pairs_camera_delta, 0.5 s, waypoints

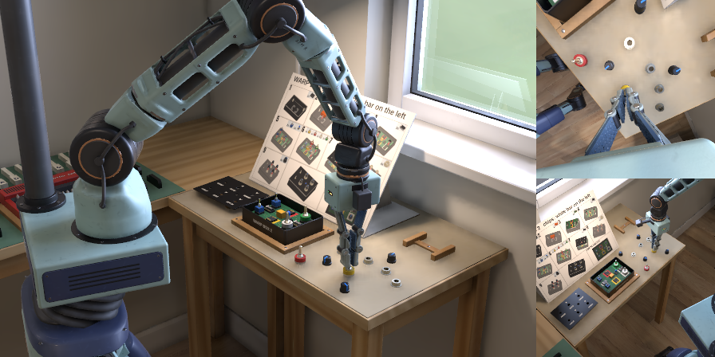R 166 159 1618, 1 91 41, 92 -17 35, 4. Base. Camera 1650, 0 -91 -41

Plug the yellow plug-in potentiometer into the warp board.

position x=-2 y=-56 z=-23 rotation rx=+0.0 ry=-0.4 rz=-0.3 grip=-4 | base forward=+0 left=+0 turn_left=+0.0
